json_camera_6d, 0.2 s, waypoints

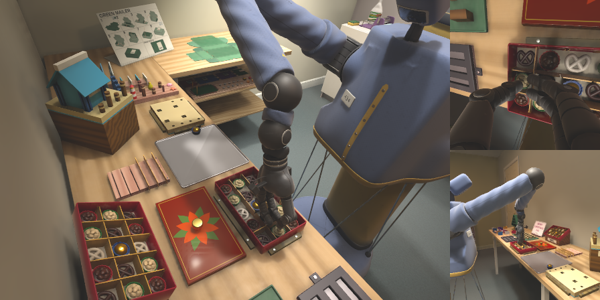R 145 195 736, 11 89 45, -52 -33 79, 6, tips 0 -15 176, 15 13 178, -15 13 178. Base. Camera 674, 5 -76 -65
{"arm": {"position": [0.145, 0.195, 0.736], "rotation": [-0.849, 0.315, -0.424, -0.517, -0.335, 0.788], "gripper": 0.006, "thumb": [0.000, -0.015, 0.176], "index": [0.015, 0.013, 0.178], "middle": [-0.015, 0.013, 0.178]}, "base": [0.000, 0.000, 0.000]}

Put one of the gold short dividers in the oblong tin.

{"arm": {"position": [0.144, 0.179, 0.725], "rotation": [-0.850, 0.319, -0.419, -0.516, -0.346, 0.784], "gripper": 0.008, "thumb": [0.000, -0.015, 0.177], "index": [0.015, 0.015, 0.179], "middle": [-0.015, 0.015, 0.179]}, "base": [0.000, 0.000, 0.000]}
